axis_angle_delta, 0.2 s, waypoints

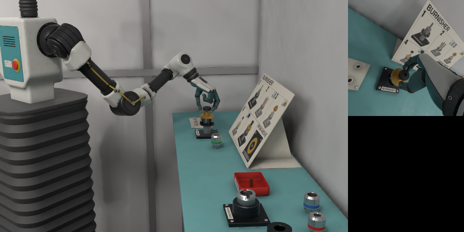R 546 -409 127, 0 0 -100, 48 -87 0, 39, tips 15 20 124, 24 74 126, 6 74 126, -10 41 63, -22 40 57. Base. Camera -884 -1444 578, 73 63 -27, 65 -76 -2

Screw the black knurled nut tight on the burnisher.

position: 0.0 0.0 0.0; rotation: 0.01 0.00 1.00 28.2; gripper: 3.9; thumb: 0.0 0.0 0.0; index: 0.0 0.0 0.0; middle: 0.0 -0.1 0.0; ring: 0.0 0.0 0.1; little: 0.0 0.0 0.1
